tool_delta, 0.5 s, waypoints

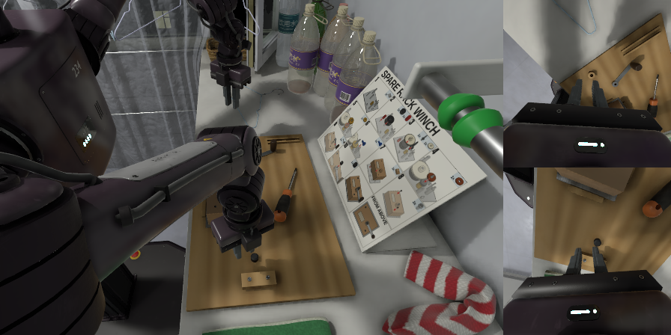R -15 545 283, 0 100 1, 88 0 47, 20. L -59 471 728, 0 100 0, 82 0 -58, 19. Base. Camera 626, 0 72 69, 100 0 0

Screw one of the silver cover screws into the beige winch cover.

R454490514501499488499 L500500500500500500500 B500501500
